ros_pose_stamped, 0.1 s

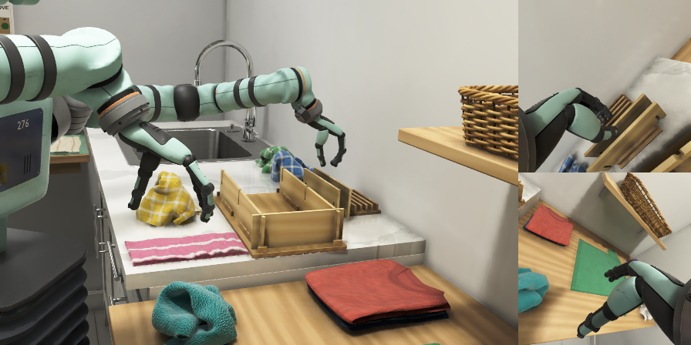R 463 -167 203, 0 0 -100, 100 0 0, 81, tips 13 -10 103, 18 89 104, 3 90 105. L 604 461 123, 0 0 -100, -86 -51 0, 15, tips 12 -25 105, 18 -53 105, 4 -53 105. Base. Camera 721 -806 443, -21 94 -27, 97 23 3
right_pose: {position: {x: 0.4630, y: -0.1667, z: 0.2030}, orientation: {x: -0.707, y: -0.707, z: 0.001, w: 0.001}}
right_gripper: {position: 0.0806}
right_thumb: {thumb_x: 0.0126, thumb_y: -0.0103, thumb_z: 0.1033}
right_index: {index_x: 0.0178, index_y: 0.0890, index_z: 0.1043}
right_middle: {middle_x: 0.0034, middle_y: 0.0896, middle_z: 0.1053}
left_pose: {position: {x: 0.6040, y: 0.4612, z: 0.1227}, orientation: {x: 0.868, y: -0.496, z: 0.000, w: 0.002}}
left_gripper: {position: 0.0154}
left_thumb: {thumb_x: 0.0125, thumb_y: -0.0253, thumb_z: 0.1048}
left_index: {index_x: 0.0177, index_y: -0.0531, index_z: 0.1054}
left_middle: {middle_x: 0.0037, middle_y: -0.0534, middle_z: 0.1053}
base: {forward: 0.0000, left: 0.0000, turn_left: 0.000}

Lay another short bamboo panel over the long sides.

right_pose: {position: {x: 0.4629, y: -0.1668, z: 0.2030}, orientation: {x: -0.707, y: -0.707, z: 0.000, w: 0.001}}
left_pose: {position: {x: 0.6072, y: 0.4732, z: 0.1128}, orientation: {x: 0.877, y: -0.481, z: 0.002, w: -0.001}}
left_gripper: {position: 0.0157}
left_thumb: {thumb_x: 0.0126, thumb_y: -0.0253, thumb_z: 0.1048}
left_index: {index_x: 0.0177, index_y: -0.0535, index_z: 0.1058}
base: {forward: 0.0001, left: 0.0000, turn_left: 0.000}
